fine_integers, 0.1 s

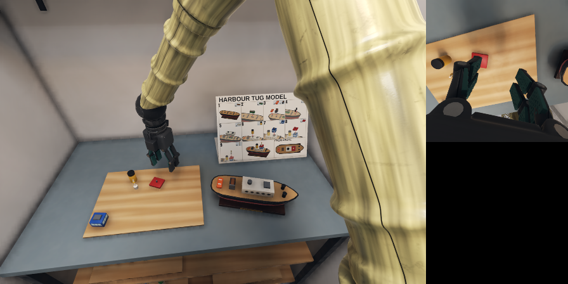R 650 111 141, -1 -1 -100, -51 -86 2, 65. Camera 134 -9 660, 76 -8 -65, -11 -99 0
65038,11095,14056,30155,-8217,-145,6519

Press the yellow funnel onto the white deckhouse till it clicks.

66288,15039,13123,30803,-5842,-91,6519
